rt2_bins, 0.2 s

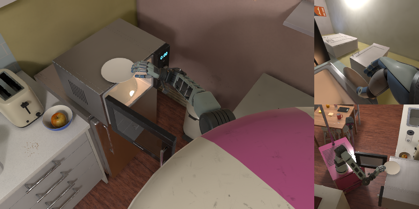R 842 248 244, 14 97 -21, -21 24 95, 38, tips 13 14 104, 17 65 105, 3 64 105, -11 65 102, -23 67 91. Camera -19 220 1117, 60 -6 -79, -8 -100 1

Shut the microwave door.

0 116 122 135 111 151 122 135 128 128 128 128 128 128 128 128 128 128 128 128 128 128 128
